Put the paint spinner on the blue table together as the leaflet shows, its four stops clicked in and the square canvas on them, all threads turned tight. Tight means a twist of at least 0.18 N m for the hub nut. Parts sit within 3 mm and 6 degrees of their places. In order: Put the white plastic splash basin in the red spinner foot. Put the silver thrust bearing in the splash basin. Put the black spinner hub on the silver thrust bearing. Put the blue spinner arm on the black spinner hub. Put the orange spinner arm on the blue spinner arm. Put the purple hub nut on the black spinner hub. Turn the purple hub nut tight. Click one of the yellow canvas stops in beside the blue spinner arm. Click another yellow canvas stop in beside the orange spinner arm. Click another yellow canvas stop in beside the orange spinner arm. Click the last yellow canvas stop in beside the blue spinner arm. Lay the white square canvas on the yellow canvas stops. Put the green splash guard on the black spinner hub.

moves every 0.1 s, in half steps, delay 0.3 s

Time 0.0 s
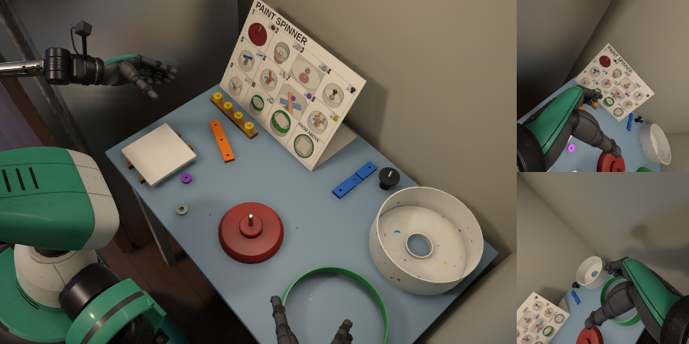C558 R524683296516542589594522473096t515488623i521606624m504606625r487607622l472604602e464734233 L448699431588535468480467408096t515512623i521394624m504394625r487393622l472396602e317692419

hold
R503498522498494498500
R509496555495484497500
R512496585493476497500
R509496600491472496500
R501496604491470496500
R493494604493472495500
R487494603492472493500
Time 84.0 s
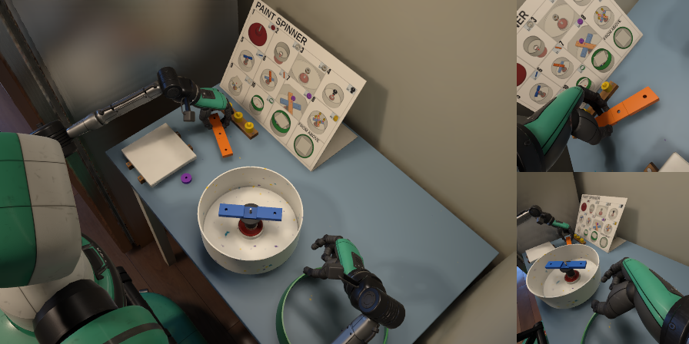C558 R532733339439577521532500595026t515519624i515575626m506543574r490540566l479539560e499740262 L473764453501600500406501465024t515474624i525436626m506435625r490459557l479459552e374735414

L501494496
L505470485500504500500
L509442474500508500500
L511418465500510500500
L514410458498510500500
L518410449498510500500
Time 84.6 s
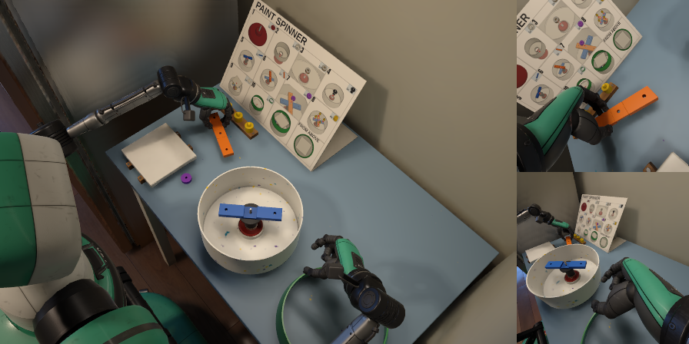C558 R532733339439577521532500595026t515519624i515575626m506543574r490540566l479539560e499740262 L474760451501600500406501467024t515474624i523436626m506435625r490457556l478458551e375733415

L522418440498512500500
L528434427498514500500
L532450416498514502500
L534470407500512500500
L535484405500512500500
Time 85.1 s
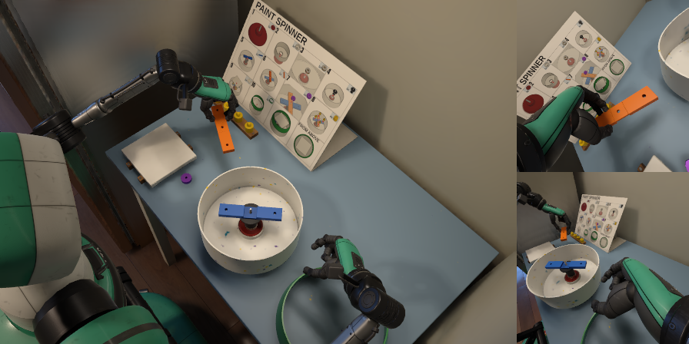C558 R532733339439577521532500595026t515519624i515575626m506543574r490540566l479539560e499740262 L479737438501600499403500476024t515474624i523436626m506435625r490457556l478458551e384729419

L537494402498512500500
L537498402498512500500
L537500402498512500500
L537500400498514500500
L535498403498514500500
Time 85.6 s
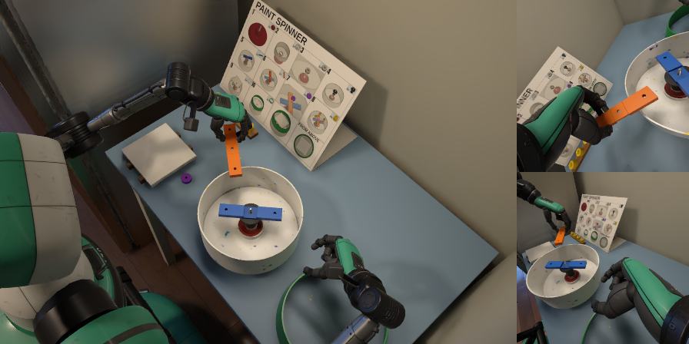C558 R532733339439577521532500595026t515519624i515575626m506543574r490540566l479539560e499740262 L488732413500600499401500488024t515474624i523436626m506435625r490457556l478458551e396730415

L534500407498512500500
L527508425500510498500
L521518445500512498500
L510522471498510500500
L502520491498506500500
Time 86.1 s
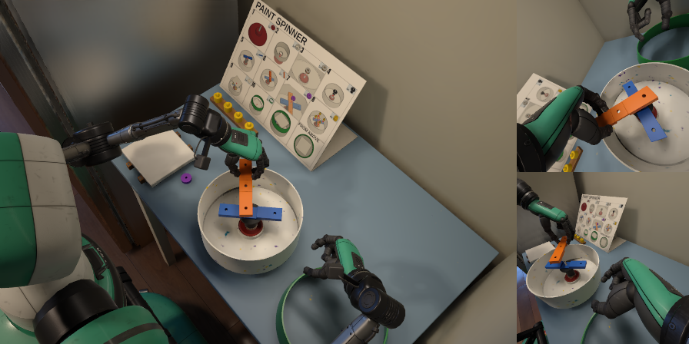C558 R532733339439577521532500595026t515519624i515575626m506543574r490540566l479539560e499740262 L498732387499600498400499499024t515474624i523436626m506435625r490457556l478458551e408731409

L500512500
hold
hold
hold
hold
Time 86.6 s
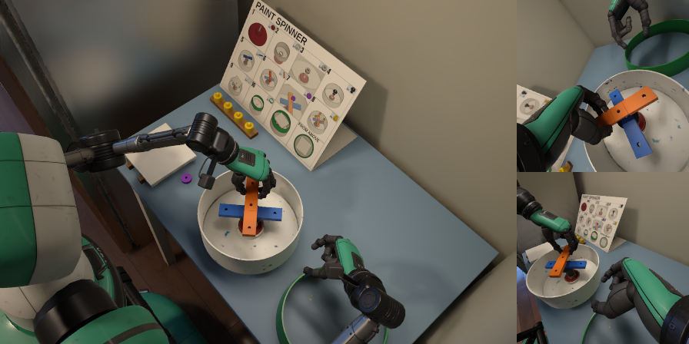C558 R532733339439577521532500595026t515519624i515575626m506543574r490540566l479539560e499740262 L500737382499600498400499505024t515474624i523436626m506435625r490457556l478458551e408733407

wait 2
L498508500500504500500
L498518498498506498500
L498518498
L500510500
L500506500
